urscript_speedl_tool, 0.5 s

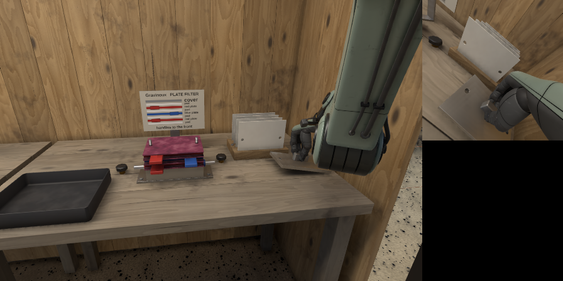R 339 387 811, 0 100 2, -20 -2 98, 12, tips 20 38 148, 27 69 150, 6 69 150, -16 68 145. Base. Camera 1261, 0 37 93, 100 0 0

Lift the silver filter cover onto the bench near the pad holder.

speedl(in_tool([0.008, 0.002, 0.014, 0.02, -0.35, -0.02]), a=5)
rq_move(255)
set_thumb([0.000, 0.000, 0.000])
set_index([0.000, 0.000, 0.000])
set_middle([0.000, 0.000, 0.000])
set_ring([0.000, 0.000, 0.000])
set_base([0.000, 0.000, 0.000])
